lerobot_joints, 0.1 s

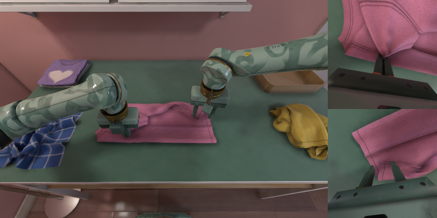R joints 115 32 -118 107 -107 79 -124, 483 -145 42, 1 -1 -100, 13 99 -1, 46. L joints 71 36 -70 123 116 -130 -53, 409 132 30, 1 0 -100, 1 -100 0, 3. Torso joints 250. Base. Head 0 52. Camera 180 0 457, 62 0 -78, 0 -100 0
{"right_j1.pos": 115.5, "right_j2.pos": 32.0, "right_j3.pos": -118.4, "right_j4.pos": 106.8, "right_j5.pos": -107.1, "right_j6.pos": 79.3, "right_j7.pos": -124.1, "right_grip.pos": 42, "left_j1.pos": 71.5, "left_j2.pos": 36.4, "left_j3.pos": -70.1, "left_j4.pos": 122.5, "left_j5.pos": 116.3, "left_j6.pos": -129.7, "left_j7.pos": -53.0, "left_grip.pos": 3, "t1.pos": 249.6, "forward.pos": 0.0, "left.pos": 0.0, "turn_left.pos": 0.0, "pan.pos": -0.1, "tilt.pos": 51.7}

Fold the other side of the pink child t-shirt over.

{"right_j1.pos": 113.8, "right_j2.pos": 31.0, "right_j3.pos": -118.6, "right_j4.pos": 105.5, "right_j5.pos": -108.0, "right_j6.pos": 78.1, "right_j7.pos": -123.4, "right_grip.pos": 42, "left_j1.pos": 71.5, "left_j2.pos": 36.3, "left_j3.pos": -70.1, "left_j4.pos": 122.5, "left_j5.pos": 116.4, "left_j6.pos": -129.7, "left_j7.pos": -53.0, "left_grip.pos": 5, "t1.pos": 249.5, "forward.pos": 0.2, "left.pos": 0.0, "turn_left.pos": 0.0, "pan.pos": 0.0, "tilt.pos": 51.6}
